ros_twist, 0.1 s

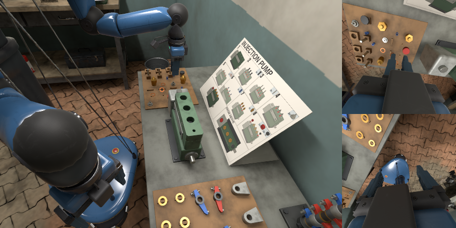R 333 -360 182, 0 0 -100, -50 -87 0, 94. L 462 197 136, 0 -1 -100, 24 -97 1, 21. Base. Camera 476 -474 590, -2 67 -74, 100 7 3

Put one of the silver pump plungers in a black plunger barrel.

right_twist: {linear: {x: 0.000, y: 0.000, z: 0.000}, angular: {x: 0.00, y: 0.00, z: 0.00}}
right_gripper: {position: 0.094}
left_twist: {linear: {x: -0.046, y: 0.223, z: -0.070}, angular: {x: 0.00, y: 0.00, z: 0.00}}
left_gripper: {position: 0.021}
cmd_vel: {linear: {x: 0.000, y: 0.000}, angular: {z: 0.00}}
